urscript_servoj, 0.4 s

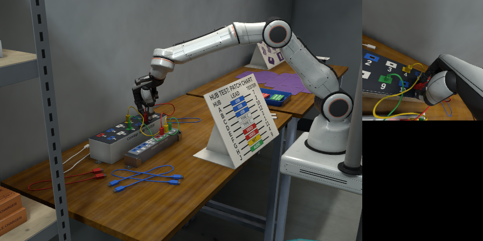R joints -31 36 74 -59 64 51, 738 277 990, -1 -12 -99, 95 -32 3, 13, tips 22 43 177, 22 91 178, 9 62 107, -14 58 91, -31 56 82. Torso joints 504. Base. Camera -224 1517 1560, 50 -79 -36, -84 -54 1
servoj([-0.5416, 0.6337, 1.2935, -1.0219, 1.1166, 0.8820])
rq_move(231)
set_thumb([0.022, 0.043, 0.177])
set_index([0.022, 0.091, 0.178])
set_middle([0.009, 0.062, 0.107])
set_ring([-0.014, 0.058, 0.091])
set_little([-0.031, 0.056, 0.082])
set_torso([0.504])
set_base([0.000, 0.000, 0.0000])

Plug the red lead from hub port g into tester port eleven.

servoj([-0.5495, 0.6382, 1.2304, -1.0172, 1.1775, 0.8224])
rq_move(233)
set_index([0.022, 0.090, 0.178])
set_middle([0.009, 0.063, 0.108])
set_ring([-0.014, 0.058, 0.093])
set_little([-0.030, 0.056, 0.084])
